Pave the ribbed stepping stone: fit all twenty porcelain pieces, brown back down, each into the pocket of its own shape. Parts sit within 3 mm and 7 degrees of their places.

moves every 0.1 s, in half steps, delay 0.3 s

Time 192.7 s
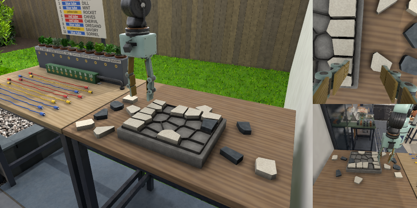C527 R480590463501600500419501559077e431403434

R492530504502502501500
R500514500
hold
hold
hold
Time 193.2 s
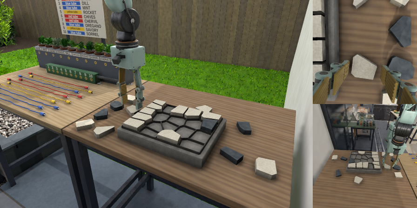C527 R472602467500600499422501562077e433410440

R500514500500498500500
R500524500
R500524500
R498514499502500501477
R500506500
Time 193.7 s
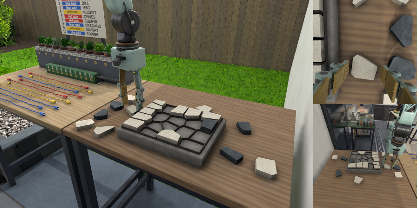C527 R473604467500600500421500561077e435412441

R500504500501500498500
hold
hold
hold
R500486500
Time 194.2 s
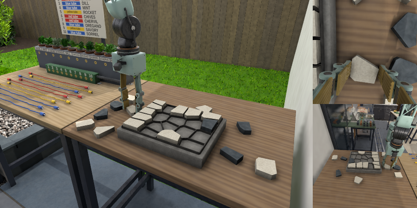C527 R473607467500600500421500561064e436413441

R503468500
R505442497
R512426489499498502500
R534422471499492502500
R559432452499488502500
